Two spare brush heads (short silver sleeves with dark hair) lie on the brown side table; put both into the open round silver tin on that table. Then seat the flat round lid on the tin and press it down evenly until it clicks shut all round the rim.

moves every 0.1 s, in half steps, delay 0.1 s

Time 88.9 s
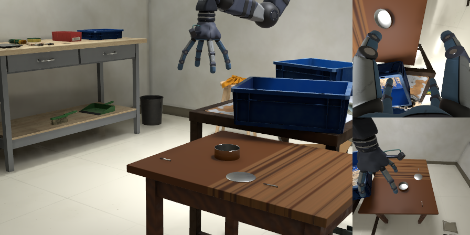C513 R528551668498600500475500597150t500414647i586500647m500586647r414500647e584509699

hold
Ri503500499r497500499
Ri511500495r489500495
Ri517500491r483500491
Ri521500487r479500487
Ri517500489r483500489
Ri512500492r488500492
Ri508500494r492500494
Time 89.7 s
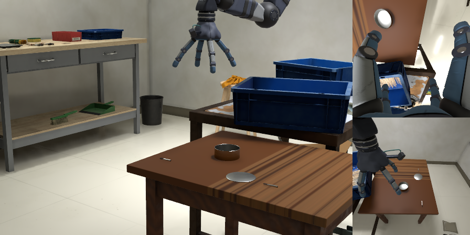C513 R528551668498600500475500597150t500414647i607500635m500586647r393500635e584509699

hold
hold
R499502498
R501510493496504506500
R501522484490510516500
R506532475484514523500
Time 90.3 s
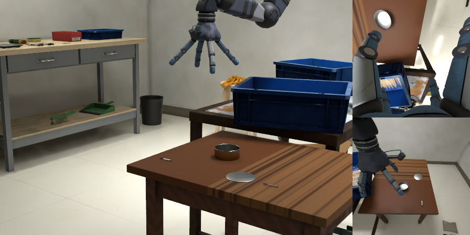C513 R527553667494600498478501597150t500414647i615500629m500586647r385500629e587511701

R509534467476518529500
R513532463467522533500
R521520461459524535500
R528504465454524535500
R535486470452524534500
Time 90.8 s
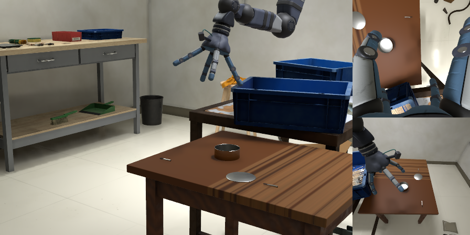C513 R530559657467592478492521597150t500414647i615500629m500586647r385500629e604519707

R539470475449520528500
R542460482451516523500
R539456488458512518500
R532462494467508514500
R519472498477504508500
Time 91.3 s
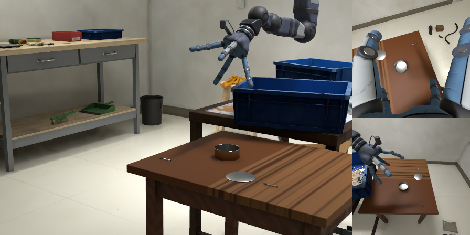C513 R539551651442565452499559581150t500414647i615500629m500586647r385500629e626524723

R509486500489502505500
R502496499496500502500
hold
hold
hold
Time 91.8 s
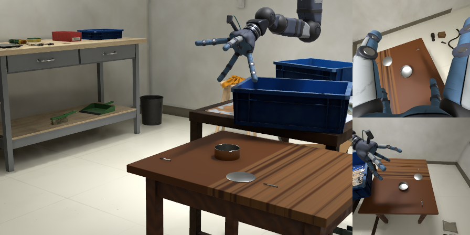C513 R542547650438557447498567574150t500414647i615500629m500586647r385500629e630524727

B505502500
B517508500
B530515500
B538519500
B537518500
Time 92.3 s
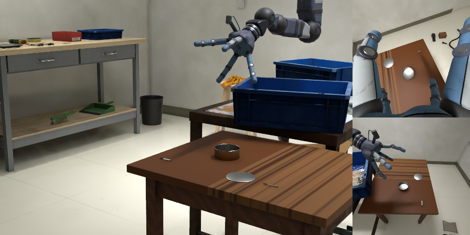C513 R539547641438557446498567574150t500414647i615500629m500586647r385500629e628524714

B526513500
hold
hold
hold
hold
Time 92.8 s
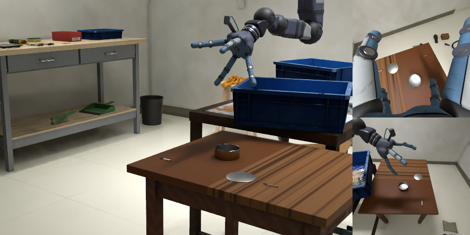C513 R537547631438558447498567574150t500414647i615500629m500586647r385500629e626524707

hold
hold
hold
R494502496504496505500t500504500m500497500
R483506492511490510500t500507500m500493500
R470510488519484517500t500510500m500490500
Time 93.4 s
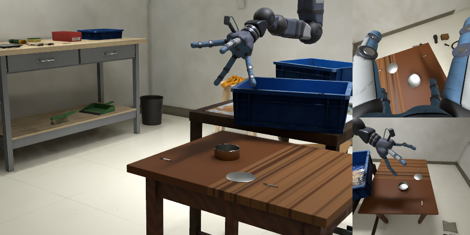C513 R536547630438557447495565576150t500416647i615500629m500584647r385500629e625524706

R461512483527478525500t500510500m500490500
R456512481533474527500t500509500m500490500
R453514480535472528500t500507500m500490500
R453514480536472525500t500505500m500489500
R454512482538472524500t500505500m500489500
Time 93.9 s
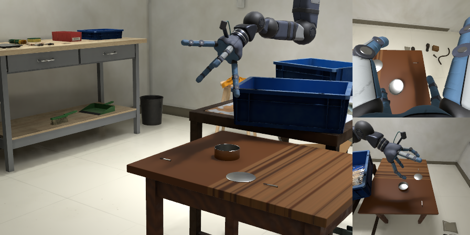C513 R525551626437558449464536586121t500431647i615500629m500568647r385500629e615524698

R454512482539472521500t500506500m500489500
R456512481538470520500t500507500m500489500
R454510482539470517500t500508500m500489500
R457510483540470514500t500508500m500489500
R458508482539468513500t500508500m500488497
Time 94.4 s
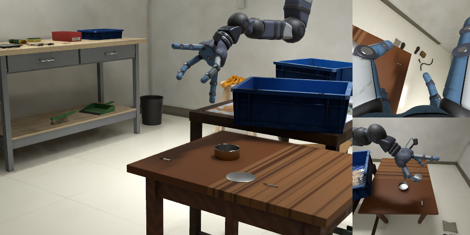C513 R512555621439564454437496577095t500441647i615500629m500552647r385500629e602520689

R459508484540466510500t500507500m500488493
R460506486539466508500t500507500m500488490
R461504487538466506500t500508500m500489489
R464502488537464504500t500510497m500490492
R466500489537464504500t500511492m500490495
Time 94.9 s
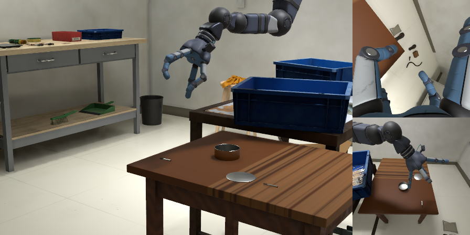C513 R502557617446575461419468549068t500451647i615500629m500535637r385500629e590514681

R470498492537462503500t500511489m500490498
R474494492535460499500t500511489m500490500
R476490496534460497500t500511493m500495500
R481488498533460495500t500508497m500495500
R485484501532458494500t500506499m500496500
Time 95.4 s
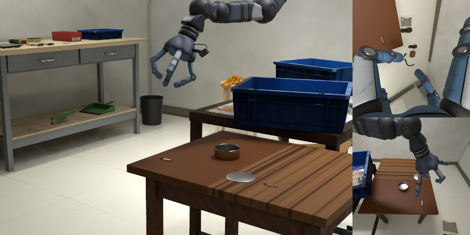C513 R494556615459586470410457503036t500469634i615500629m500521633r385500629e575503672

R486480504530458493500t500505500
R493476508529458491500t500505500
R498472510528456489500t500506500
R501466511525456488500t500505500
R505464515523456487500t500503499
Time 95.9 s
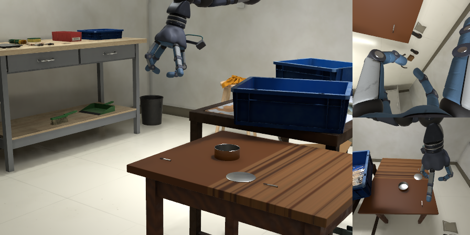C513 R492551617475595483416470455023t500478633i615500629m500517633r385500629e563487665

R508466516520460486500t500502498i499500501m500495497r501500501
R508470516516466488500t500501500i500500499m500499500r500500499
R507476510512476492500t500501499i499500500m500497498r501500500
R505486506506486495500t500501501i501500499m500502501r499500499
R504492503503494496500i504500496r496500496
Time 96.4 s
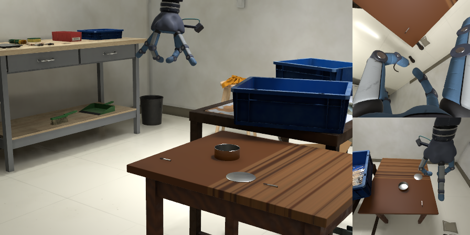C513 R494542621490599493435488425017t500482632i612500631m500515632r388500631e556473662

Ri504500496r496500496
hold
Ri504500496r496500496
Ri504500496r496500496
R500504500i504500496r496500496
R500512500e500510500
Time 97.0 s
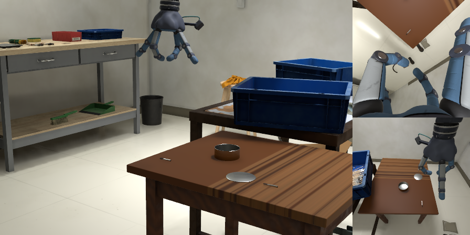C513 R495541622492599494437490423018t500483633i612500632m500517632r388500632e556471662

R500520500e500522500
R500528500e500530500
R499534498e500534500
R499540498e499538498
R500546500e499540498
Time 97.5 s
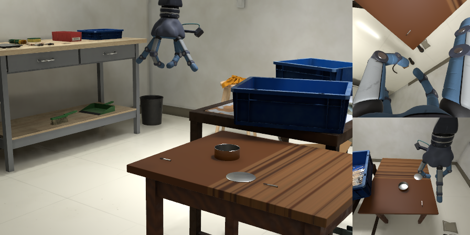C513 R494548622492599494436490423018t500483633i611500632m500517632r389500632e555477662

R500552500e499536498
R500548500e499538498
R500542500e500542500
R500542500e500540500
R500542500e500540500
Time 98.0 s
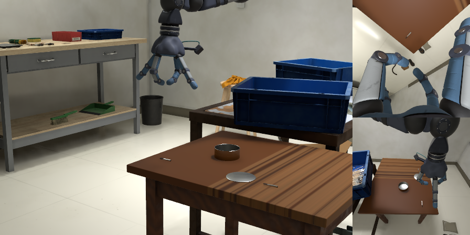C513 R495562622492599494436490423018t500483633i611500632m500517632r389500632e555490661

R500538500e500542500
R500540500e500540500
R500542500e500540500
R500540500e500540500
R500538500e500540500
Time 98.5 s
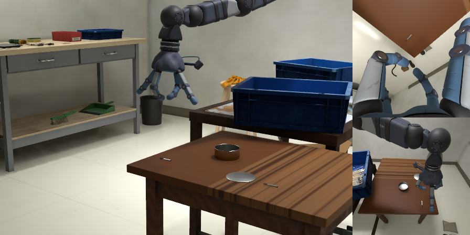C513 R495574622492599494436490423018t500483633i611500632m500517632r389500632e555501661

R500538500e500542500
R500540500e500540500
R500540500e500538500
R500538500e500538500
R500538500e500538500
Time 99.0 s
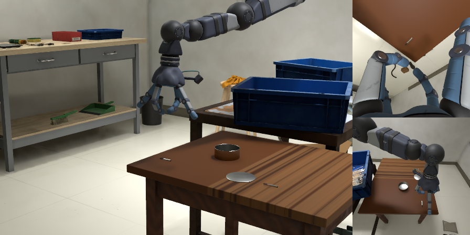C513 R495584622492599494436490423018t500483633i611500632m500517632r389500632e555510661

R500538500e500538500
R500536500e500540500
R500538500e500538500
R500538500e500536500
R500534500e500538500
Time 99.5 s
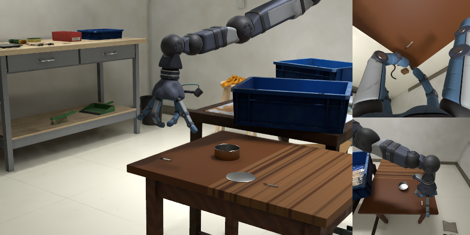C513 R495595622492599494436490423018t500483633i611500632m500517632r389500632e555523661

R498536501e500538500
R500538500e500540500
R500538500e500540500
R500540500e500538500
R500538500e500538500
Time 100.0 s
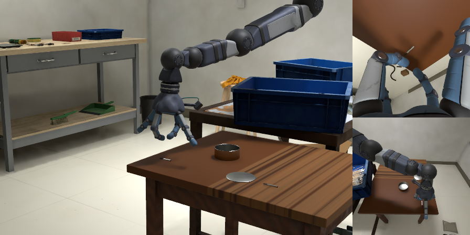C513 R495604622492599494436490423018t500483633i611500632m500517632r389500632e555532661

R500536500e500538500
R500538500e500538500
R500536500e500540500
R500530500e501542502
R500524500e501540502
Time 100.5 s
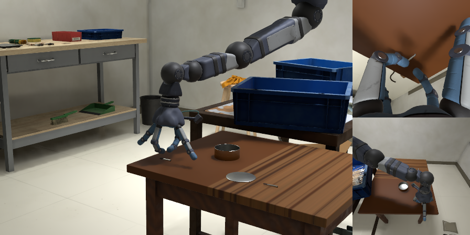C513 R495615622492599494436490423018t500483633i611500632m500517632r389500632e555542661

R500516500e500526500
R500508500e500510500
hold
hold
R500502500
